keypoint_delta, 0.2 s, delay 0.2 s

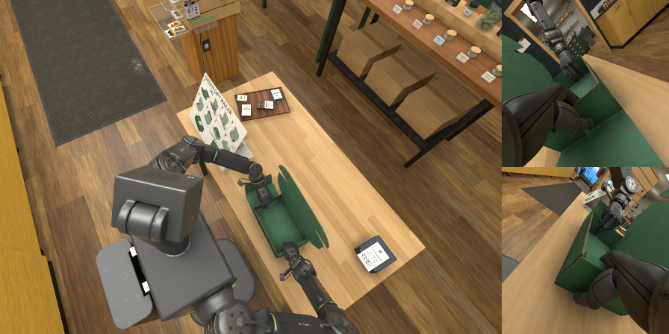R 167 1202 168, -5 100 6, -26 -7 96, 12, tips 12 21 104, 18 44 106, 4 47 106, -11 50 103, -25 64 91. L 77 1187 380, 8 98 -18, -48 20 85, 0, tips 11 -34 103, 21 -42 106, 5 -44 106, -9 -36 47, -18 -35 42. Base. Camera 1219, 1 90 44, 100 -1 0

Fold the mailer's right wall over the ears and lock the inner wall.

R505506498485499508492501485t502517495i499490496m500495498r500498499l502499500 L502508501493501505498500497t506469482i493520490m499518488r500500500l500500501 B500500500
